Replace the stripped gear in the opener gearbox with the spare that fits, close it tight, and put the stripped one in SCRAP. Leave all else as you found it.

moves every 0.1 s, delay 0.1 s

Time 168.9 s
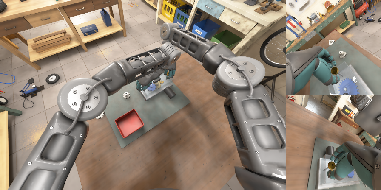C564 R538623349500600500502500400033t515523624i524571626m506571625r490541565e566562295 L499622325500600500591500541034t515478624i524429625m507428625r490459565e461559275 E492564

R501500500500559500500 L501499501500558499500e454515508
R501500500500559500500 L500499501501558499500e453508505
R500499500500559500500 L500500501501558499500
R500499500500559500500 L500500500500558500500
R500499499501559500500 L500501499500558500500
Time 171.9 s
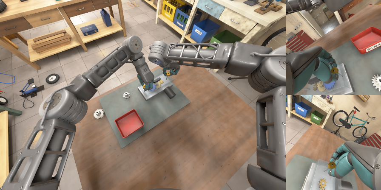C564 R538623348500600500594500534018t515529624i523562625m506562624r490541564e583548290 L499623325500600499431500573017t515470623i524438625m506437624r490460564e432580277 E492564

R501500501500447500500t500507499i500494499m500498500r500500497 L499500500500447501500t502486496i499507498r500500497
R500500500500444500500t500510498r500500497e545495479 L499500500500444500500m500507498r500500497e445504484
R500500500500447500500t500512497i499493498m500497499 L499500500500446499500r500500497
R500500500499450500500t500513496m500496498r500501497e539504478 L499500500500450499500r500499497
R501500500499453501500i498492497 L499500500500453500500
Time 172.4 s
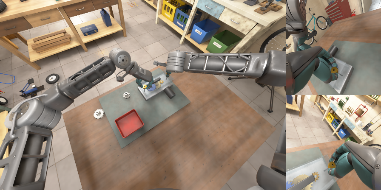C564 R538623348501600500531500595016t515530624i524562625m506561624r490541560e602546281 L498623325500600500400499491016t514468623i524437625m506437625r490460559e407583270 E492564

R501500500500456501500t500514496i499490497m499494498r500501497e528507481 L499500501500455500500
R500500500500459501500 L499501501500458500500i498508498r500499498e491495496
R500500500500462501500t500515496i498489497r500501498 L499501501500462500500
R500500500499465501500t501514496 L499500501500464500500
R500500500499466500500t501512497i498491498 L499500500500465500500r500499499
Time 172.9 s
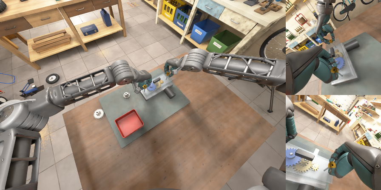C564 R538623348500600500458500591015t515531624i524562626m506561624r490543556e615549272 L499623325500600500433500426016t515468623i524437625m506438624r490458556e400579267 E492564

R500500500499466500500t501510497i499491498m500495498 L500501500500466500500
R499500500499466501500t500508498i499492498m500496499e505527502 L500501501500466501500e516496509
R500500500499466501500t500505499i499493498m501497499e502535505 L499500501500466501500
R500500500499464501500t500502499i500496498m501499499r500500501 L499500500499464501500
R500500500500461500500r500499502 L500501500499461500500
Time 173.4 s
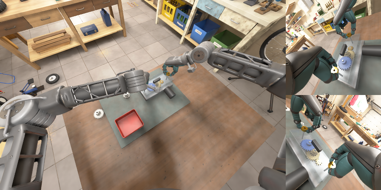C564 R538623349501600500414500550017t515530624i524563626m506561625r490543556e618560272 L499623325500600500488500401016t516469624i524437625m506439624r490457556e407577271 E492564

R500500500500458500500t499502500i499496499r500499503 L500501501499458500500
R500500500499452500500t500505499i499494499m500497499r500499503 L500501500500452501500e542501511
R500500500499444500500t500510498i498491498m499495499 L500501500499445501500e549482512
R500500500500440500500t501512497i498489497m499493498r500500499 L501501500499441501500t500485496m500504499e553465510
R500500500500439500500t501509497i499491497r500501498 L500500500499440501500
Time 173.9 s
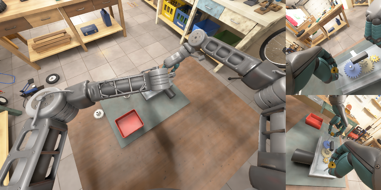C564 R538623349500600500406500467016t514531624i524563626m506561625r490542559e605568282 L499622325501600499567499426016t515470624i524438625m506439624r490457555e427576277 E492564

R501500500500439500500t501506498i499493498m500496498r500501498e436501525 L500500499500439501500e552476500
R501500500500440500500t501504499i499494498m500498499r500501498 L500501499499440501500e550466496
R501500500500446499500t501503499i499495498r500500499 L500500500500446501500t502487496i499506498e544469493
R501500499500454499500t500504499i499493498r500500501e457489507 L500500499500454500500t502488496m500504498e535486494
R501500500500459499500t500505499m500497499r500500501e467479503 L500500499500459500500t502489497i499505498e528493493
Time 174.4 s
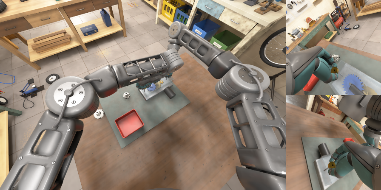C564 R538623349499600500480500402017t515530624i524562626m506561625r490543557e575569294 L499622325500600500598500520016t514469624i524438625m506439625r490457555e453561277 E492564

R502499501500468499500t500503500i500497500m500499500e477480501 L500501500500468500500t501494498i499502499m500502499e522498494
R501500500500480499500t501500500i500501500m500501500r500500499 L500500500500481500500t499500500i500499500m500499500e513498496
R501500500500491500500t501498500i500503500m500503500 L500500499500491500500t500502500i500498500m500497500
R501500500501497500500t501496500i500505500m500505500 Lt500503500i500496500m500495500
Rt500493500i500508500m500509500r500499502 L500501500t501506500i500493500m500492500r500501503
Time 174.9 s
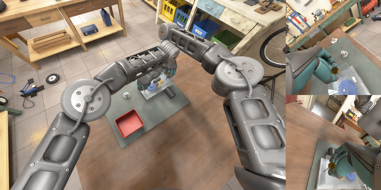C564 R538622349500600499520499402021t514528624i524564626m506563625r490543557e565562295 L499622325499600500582500557021t514472624i524437625m506437625r490457555e462559274 E492564

R500500500500500500500t500495500r500499505 Lt501506500r500501505
Rr500498506 Lt501503501i500496501r500501506
Ri500501499r500499505 Lm500499501r500501506
Rr500499504 Lt501500500r500501505
R500501500500514500500 L500501500499515499500e492497502
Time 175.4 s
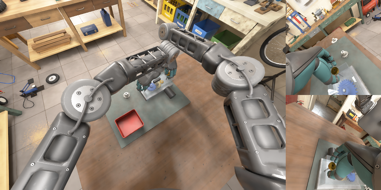C564 R538622349500600500520500402034t515523624i524571625m506571625r490541563e566562295 L499622325500600500582500557033t514477625i524429626m506429625r490459563e462559274 E492564

R499501501501537500500r500500502 L500501500499537499500r500501502e477499506
R500501501501553500500e534501497 L500500500500553499500e461507510
R500500501500558500500 L501499500501558499500e456512509
R500499500500559500500e556492487 L500499501501558499500e455508507
R500499500500559500500 L500499501501558499500
